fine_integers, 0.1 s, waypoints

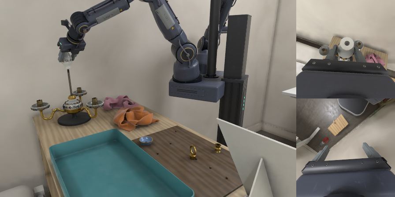R 43 -439 346, 0 0 -100, 87 50 0, 110. L 517 563 324, 71 -12 -70, -17 -99 0, 54. Base. Camera -373 1233 430, 51 -81 -29, -85 -53 -2
4277,-43926,34593,15703,27203,8,11000,51692,56341,32400,28262,-2378,11913,5390,0,0,0

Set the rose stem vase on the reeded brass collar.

4237,-43923,34595,15670,27244,8,11000,51692,56341,31400,28253,-2370,11920,4394,-4,-2,-3
